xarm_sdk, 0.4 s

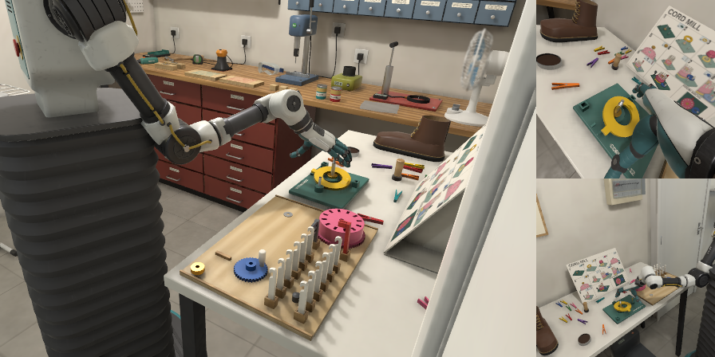R 589 -243 84, 19 17 -97, 71 -70 2, 96, tips 15 -36 107, 21 130 107, 4 129 109, -12 129 106, -31 120 89. Base. Camera -174 -976 535, 55 71 -45, 80 -59 5
arm.set_servo_cartesian([589.0, -243.0, 83.5, 178.7, -14.7, 46.0])
arm.set_gripper_position(850)
arm.move_thumb(15.0, -35.7, 106.7)
arm.move_index(21.1, 129.6, 106.8)
arm.move_middle(3.9, 128.8, 109.0)
arm.move_ring(-12.0, 128.7, 106.0)
arm.move_little(-31.0, 120.2, 89.3)
base.move(0.0, 0.0, 0.0)

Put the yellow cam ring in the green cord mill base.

arm.set_servo_cartesian([602.4, -252.2, 85.9, 176.1, -13.1, 60.3])
arm.move_thumb(14.9, -21.1, 117.9)
arm.move_index(21.1, 113.7, 119.2)
arm.move_middle(3.9, 117.5, 118.6)
arm.move_ring(-12.0, 117.7, 115.0)
arm.move_little(-28.0, 112.0, 96.4)
base.move(0.0, -0.1, 0.0)
